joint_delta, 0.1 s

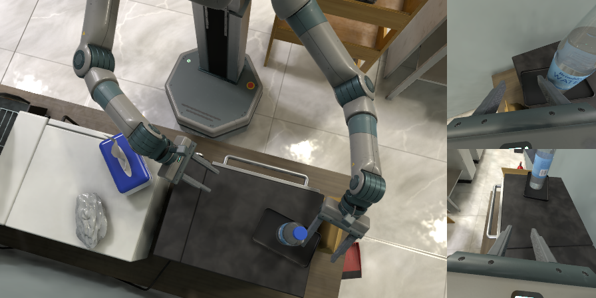R joints 67 -6 -61 70 -106 68 -26, 645 297 346, 2 70 -71, 100 -2 1, 50. L joints 30 56 2 78 -117 71 -16, 706 676 338, 70 -6 -71, -8 -100 0, 85. Torso joints 877. Camera 792 404 1444, -22 -10 -97, -40 92 0

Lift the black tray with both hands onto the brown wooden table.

R500500500501500500501500 L530473469465468478504500
